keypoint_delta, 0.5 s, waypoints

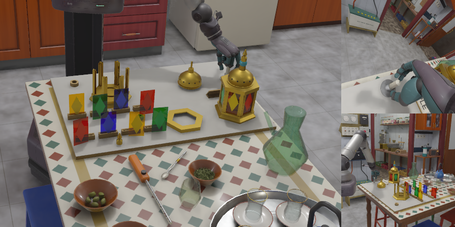R 296 974 1804, 6 100 0, 88 -6 -46, 34, tips 15 23 124, 23 72 125, 6 72 125, -10 41 62, -22 40 57. Camera 1039, 4 55 83, 100 -8 0

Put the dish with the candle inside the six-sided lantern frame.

R509516500486497500486502500t500500500i500500500m500501500r500500503l501500503
